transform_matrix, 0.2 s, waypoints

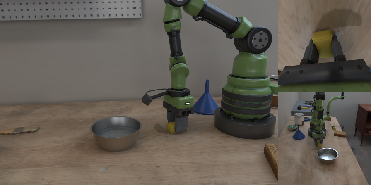R 157 -151 20, 0 -1 -100, -43 -90 1, 32. Camera 701 177 300, -72 -64 -26, -66 75 -2
matrix: 0.903 -0.429 -0.001 0.157 -0.429 -0.903 -0.008 -0.151 0.002 0.008 -1.000 0.020; gripper: 0.032

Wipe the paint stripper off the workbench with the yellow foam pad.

matrix: 0.903 -0.429 0.001 0.182 -0.429 -0.903 -0.003 -0.142 0.002 0.002 -1.000 0.019; gripper: 0.030
